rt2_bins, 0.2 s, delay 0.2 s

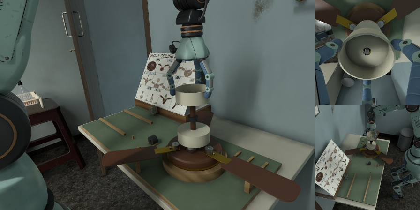R 426 -117 1029, 0 0 -100, 67 -75 -1, 99, tips 0 -59 147, 49 27 146, -51 28 147. Base. Camera -77 -395 1198, 72 60 -35, 62 -78 -8

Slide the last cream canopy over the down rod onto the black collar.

0 128 128 122 128 128 128 105 128 128 128 128 128 128 128 128 128 128 128 128
